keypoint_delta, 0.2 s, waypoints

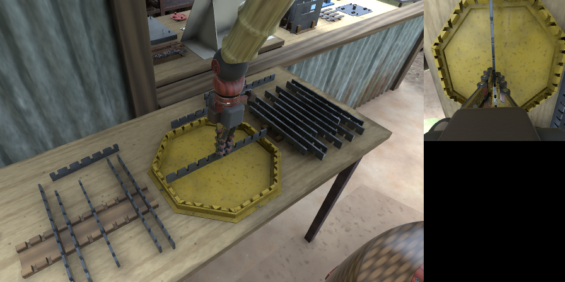R 47 592 578, -2 100 -2, -58 0 81, 6. Base. Camera 662, 2 69 72, 100 -3 0

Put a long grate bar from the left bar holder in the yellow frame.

R499510497497500504503500495
